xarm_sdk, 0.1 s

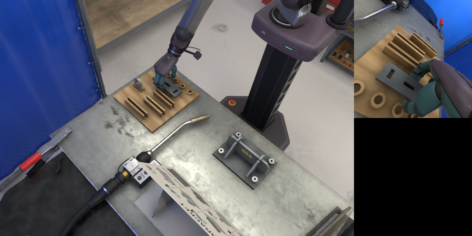R 469 -250 47, -1 0 -100, 100 -2 -1, 52, tips 15 14 124, 24 81 125, 6 81 125, -10 41 65, -21 39 59. Base. Camera 1092 375 1072, -42 -37 -83, -70 71 3
arm.set_servo_cartesian([469.3, -249.8, 47.2, -179.7, 0.0, 88.7])
arm.set_gripper_position(460)
arm.move_thumb(14.7, 13.8, 124.0)
arm.move_index(23.6, 80.8, 125.4)
arm.move_middle(5.8, 80.6, 125.0)
arm.move_ring(-9.8, 40.6, 65.2)
arm.move_little(-21.0, 39.3, 59.4)
base.move(0.0, 0.0, 0.0)

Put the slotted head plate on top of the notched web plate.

arm.set_servo_cartesian([469.7, -248.5, 43.9, -180.0, 0.0, 89.0])
arm.set_gripper_position(242)
arm.move_thumb(17.7, 51.8, 114.0)
arm.move_index(22.6, 63.8, 123.4)
arm.move_middle(5.8, 64.6, 121.0)
arm.move_ring(-9.8, 40.6, 62.7)
arm.move_little(-20.0, 39.3, 56.4)
